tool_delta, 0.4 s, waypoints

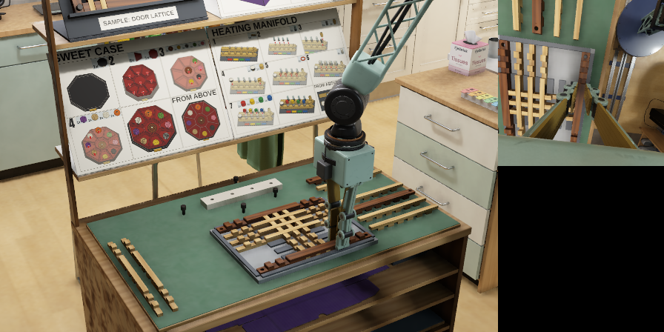R 204 897 1407, 0 100 0, 49 0 -87, 19. Base. Camera 950, 0 45 89, 100 0 0

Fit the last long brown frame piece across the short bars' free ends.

R500500502500500500515 B500500500
